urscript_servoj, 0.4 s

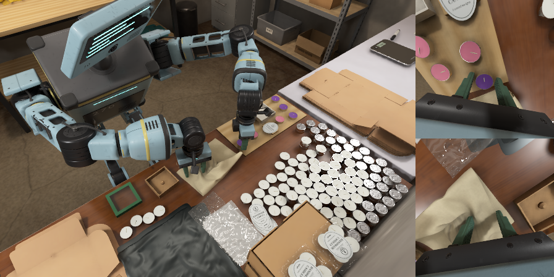R joints 136 -7 -101 66 -77 83 -90, 540 98 16, 0 -1 -100, -30 -95 1, 50. L joints 147 54 -113 100 100 -81 100, 545 322 25, -1 0 -100, 85 -53 0, 46. Torso joints 226. Base. Camera 988 -159 789, -53 38 -76, 60 80 -2
servoj([2.3792, -0.1258, -1.7576, 1.1595, -1.3500, 1.4550, -1.5766]) # right
rq_move(139) # right
servoj([2.5723, 0.9502, -1.9745, 1.7484, 1.7502, -1.4219, 1.7522]) # left
rq_move(148) # left
set_torso([0.226])
set_base([0.000, 0.000, 0.0000])

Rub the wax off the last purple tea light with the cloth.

servoj([2.3784, -0.1018, -1.7610, 1.1976, -1.3555, 1.4447, -1.5637]) # right
servoj([2.5725, 0.9493, -1.9744, 1.7473, 1.7505, -1.4224, 1.7521]) # left
